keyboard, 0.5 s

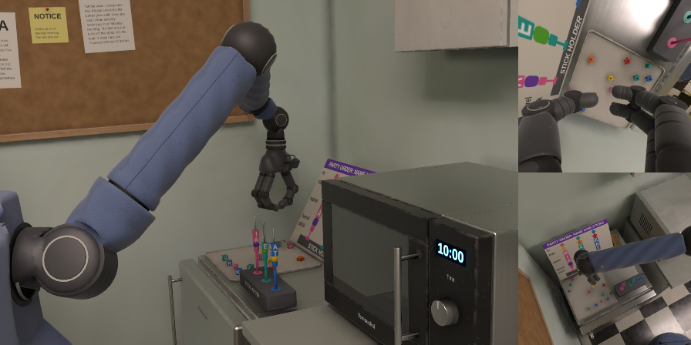R 32 434 1758, -3 100 -5, -74 -5 -67, 18, tips 0 -21 159, 15 20 161, -15 19 160. Base. Camera 597, -1 18 98, 100 5 0

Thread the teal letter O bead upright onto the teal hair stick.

> d5 f67 w95 k1 q15 x1
